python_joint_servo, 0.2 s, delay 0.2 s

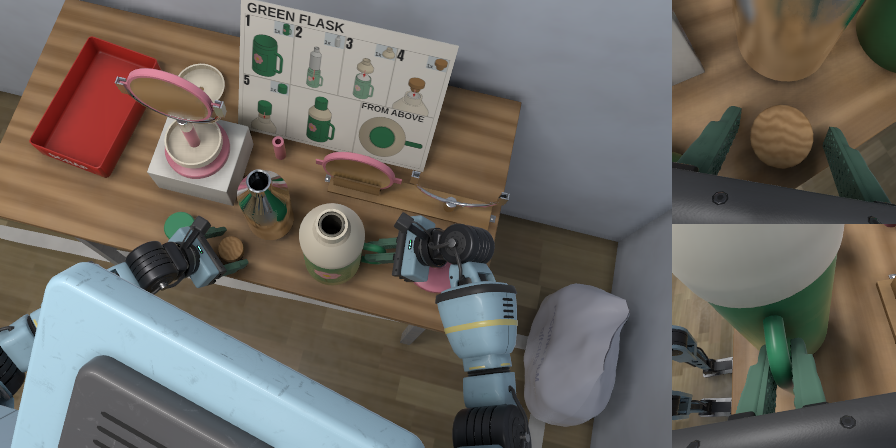R joints 50 22 -36 67 -98 79 -77, 515 -116 853, -6 72 -69, 100 8 0, 14. L joints 30 38 -46 99 -142 46 1, 468 168 781, 49 -41 -77, -65 -76 -1, 73. Torso joints 502. Base. Camera 205 -124 2024, 28 7 -96, 25 -97 0
right.servo_j([0.869, 0.381, -0.629, 1.169, -1.706, 1.380, -1.350])
right.gripper.move(0.014)
left.servo_j([0.522, 0.663, -0.807, 1.726, -2.471, 0.797, 0.016])
left.gripper.move(0.073)
torso.move(0.502)
base.move(0.000, 0.000, 0.000)

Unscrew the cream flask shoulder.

right.servo_j([0.870, 0.380, -0.628, 1.166, -1.705, 1.381, -1.352])
right.gripper.move(0.000)
left.servo_j([0.582, 0.759, -0.828, 1.911, -2.448, 0.948, -0.044])
